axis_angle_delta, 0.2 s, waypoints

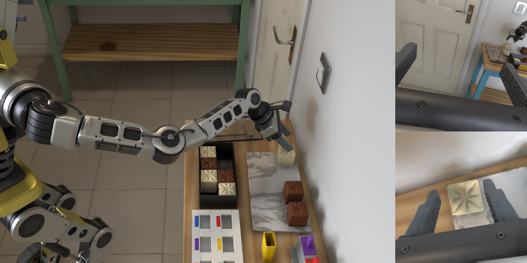R 620 -577 905, 42 -51 -75, -78 -63 -1, 57. L 320 337 1141, 74 -67 -7, -67 -74 -1, 110. Base. Camera -260 -1007 1811, 54 50 -68, 68 -73 0

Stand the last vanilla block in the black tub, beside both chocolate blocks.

right position: 0.3 -0.4 -2.2; rotation: -0.80 -0.59 0.11 0.4
left position: 0.0 0.0 0.0
base: 0.0 0.0 0.0
